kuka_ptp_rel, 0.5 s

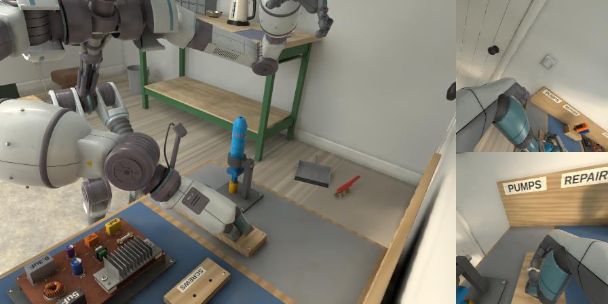R joints 115 44 -90 93 75 -32 60, 866 -40 25, -7 61 -79, 99 11 0, 0, tips 24 42 133, 27 69 135, 9 54 84. L joints 76 61 2 126 77 -81 104, 667 300 401, 36 -84 -40, -83 -48 27, 119, tips 21 14 152, 30 -130 154, 6 -130 154. Torso joints 289. Camera 1217 -395 488, -64 58 -50, 64 77 8

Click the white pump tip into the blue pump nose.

R: PTP_REL {A1 1.97, A2 0.35, A3 0.19, A4 0.72, A5 1.56, A6 -1.55, A7 0.01}
L: PTP_REL {A1 -0.30, A2 -0.03, A3 0.07, A4 0.04, A5 -0.10, A6 0.10, A7 -0.05}
SET_torso({t1 1.4})
